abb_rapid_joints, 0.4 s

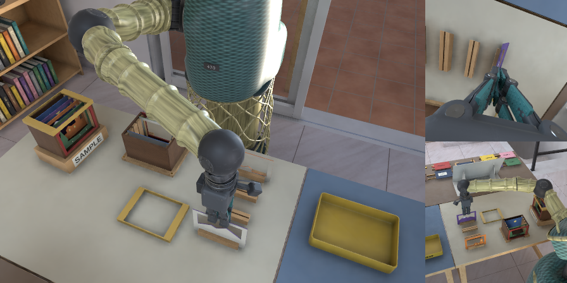R joints 110 0 74 69 115 83 -22, 793 236 107, 0 0 -100, 100 -5 0, 1. Torso joints 521. Camera 1184 362 804, -64 -23 -73, -34 94 0
MoveAbsJ [110.3,-0.3,74.2,69.2,114.7,83.3,-21.8], vmax, fine, tool0;
g_MoveTo 1.1;
Set_torso [521.3];

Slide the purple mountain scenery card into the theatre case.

MoveAbsJ [111.4,-0.4,74.9,68.5,115.4,84.7,-22.2], vmax, fine, tool0;
g_MoveTo 0.0;
